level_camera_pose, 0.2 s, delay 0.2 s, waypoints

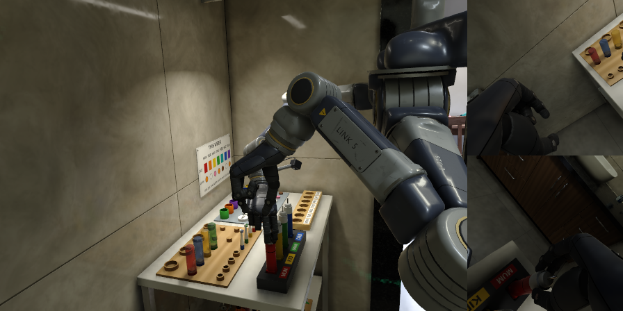R 70 410 803, 0 100 0, -3 0 -100, 19, tips 15 29 124, 25 63 125, 6 63 125, -10 41 57, -22 41 51. L 27 242 595, 0 100 0, 93 0 -37, 14, tips 15 -27 124, 15 -67 126, 6 -44 74, -10 -40 66, -21 -39 60. Base. Camera 545, -1 23 97, 100 6 0
R518603451500600500497500400019t500500500i500500500m500500500r500500500l500500500 L507561399500600500593500463014t500500500i500500500m500500500r500500500l500500500 B500500500

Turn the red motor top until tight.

R518603451500600500459500409005t503527490i497486495m499487494r499501499 Lt500501500
